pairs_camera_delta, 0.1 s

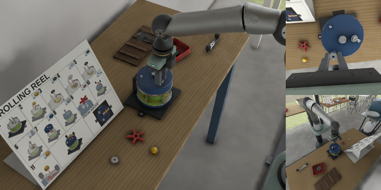R 62 -57 1273, -1 68 74, 54 -62 57, 23. Camera 1056, 1 -68 -74

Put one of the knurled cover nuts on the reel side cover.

position x=+0 y=-2 z=+2 rotation rx=-0.2 ry=-2.5 rz=-3.1 grip=-23
